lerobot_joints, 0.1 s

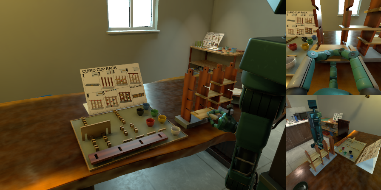R joints 52 -1 108 108 -94 44, 473 -123 109, 98 20 -5, 16 -86 -49, 2, tips 0 -6 148, 6 3 148, -13 8 152. Torso joints 528. Base. Camera -318 462 605, 89 -24 -39, -25 -97 2
{"j1.pos": 52.5, "j2.pos": -0.6, "j3.pos": 108.0, "j4.pos": 108.4, "j5.pos": -94.4, "j6.pos": 44.4, "grip.pos": 1, "thumb_x.pos": 0.0, "thumb_y.pos": -5.8, "thumb_z.pos": 148.0, "index_x.pos": 5.9, "index_y.pos": 3.4, "index_z.pos": 148.1, "middle_x.pos": -13.1, "middle_y.pos": 7.6, "middle_z.pos": 151.6, "t1.pos": 528.2, "forward.pos": 0.0, "left.pos": 0.0, "turn_left.pos": 0.0}

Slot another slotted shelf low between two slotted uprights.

{"j1.pos": 52.2, "j2.pos": -0.5, "j3.pos": 107.9, "j4.pos": 108.3, "j5.pos": -94.2, "j6.pos": 44.3, "grip.pos": 17, "thumb_x.pos": 0.0, "thumb_y.pos": 13.8, "thumb_z.pos": 134.6, "index_x.pos": -21.5, "index_y.pos": -12.3, "index_z.pos": 123.2, "middle_x.pos": 21.9, "middle_y.pos": -12.5, "middle_z.pos": 121.6, "t1.pos": 528.2, "forward.pos": 0.2, "left.pos": 0.0, "turn_left.pos": 0.0}
